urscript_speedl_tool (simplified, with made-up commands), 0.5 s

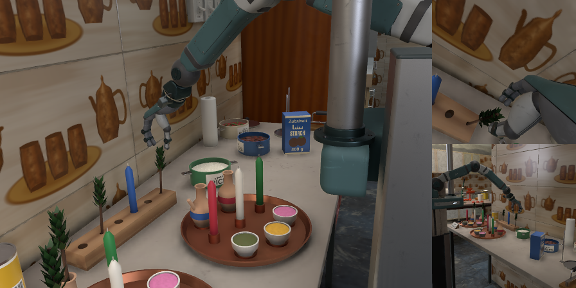R -183 337 1030, 0 100 0, -79 0 61, 46, tips 15 16 124, 24 77 125, 7 77 126. Base. Camera 529, -2 32 95, 100 5 0

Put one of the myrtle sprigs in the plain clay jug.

speedl(in_tool([-0.001, 0.000, 0.076, 0.00, 0.00, 0.00]), a=5)
rq_move(168)
set_thumb([0.000, 0.016, 0.000])
set_index([0.000, -0.014, 0.000])
set_middle([0.000, -0.016, 0.000])
set_base([0.000, 0.000, 0.000])
